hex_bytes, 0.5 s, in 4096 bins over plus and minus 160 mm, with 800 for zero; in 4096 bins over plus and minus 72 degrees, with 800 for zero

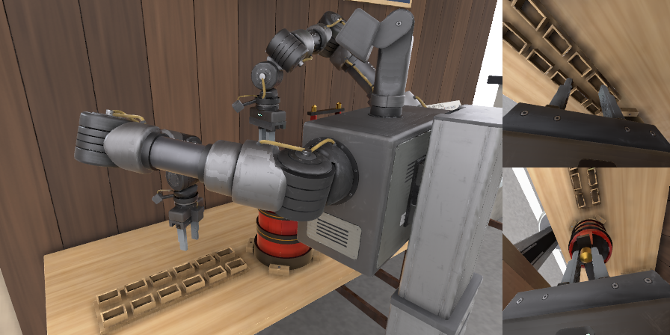R 43 263 850, 0 100 0, -54 0 84, 21. L -182 517 785, 0 100 0, 37 0 93, 50. Base. Camera 631, 0 35 94, 100 0 0

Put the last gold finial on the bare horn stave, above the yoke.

8037FE86A800800800B5F8008008008008008008BA800800800
